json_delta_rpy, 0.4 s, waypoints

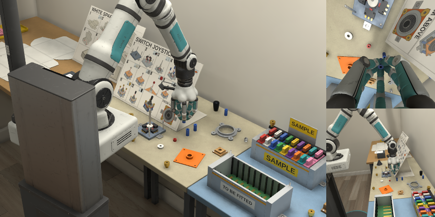R 535 -45 899, 0 -1 -100, 77 -64 1, 8, tips 0 -13 147, 14 -4 144, 8 9 147, -6 8 146, -11 -3 146. Base. Camera -980 -1042 2034, 69 50 -52, 59 -81 0

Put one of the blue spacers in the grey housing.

{"arm": {"position": {"x": -20.3, "y": 84.1, "z": 13.5}, "rotation": {"roll": 0.7, "pitch": 0.1, "yaw": 5.2}, "grip": 0.00, "thumb": {"thumb_x": 0.0, "thumb_y": 9.9, "thumb_z": -5.7}, "index": {"index_x": -8.4, "index_y": 2.3, "index_z": -5.1}, "middle": {"middle_x": -10.3, "middle_y": -11.0, "middle_z": -8.3}, "ring": {"ring_x": 8.5, "ring_y": -11.3, "ring_z": -8.0}, "little": {"little_x": 12.4, "little_y": 3.6, "little_z": -7.5}}}
